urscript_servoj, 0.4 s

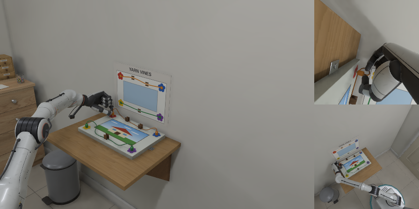R joints -37 50 49 -88 57 0, 867 338 57, 55 -70 -45, 80 59 4, 7, tips 25 46 154, 27 85 157, 10 64 89, -14 61 79, -32 60 72. Torso joints 237. Base. Camera -66 -666 690, 75 54 -39, 60 -80 4
servoj([-0.6513, 0.8771, 0.8618, -1.5292, 0.9987, -0.0033])
rq_move(241)
set_thumb([0.025, 0.046, 0.154])
set_index([0.027, 0.085, 0.157])
set_middle([0.010, 0.064, 0.089])
set_ring([-0.014, 0.061, 0.079])
set_little([-0.032, 0.060, 0.072])
set_torso([0.237])
set_base([0.000, 0.000, 0.0000])

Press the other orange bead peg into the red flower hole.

servoj([-0.6529, 0.8767, 0.8532, -1.5247, 1.0044, -0.0152])
set_index([0.026, 0.087, 0.156])
set_middle([0.009, 0.062, 0.103])
set_ring([-0.014, 0.058, 0.089])
set_little([-0.031, 0.056, 0.080])
set_base([0.000, 0.000, 0.0001])
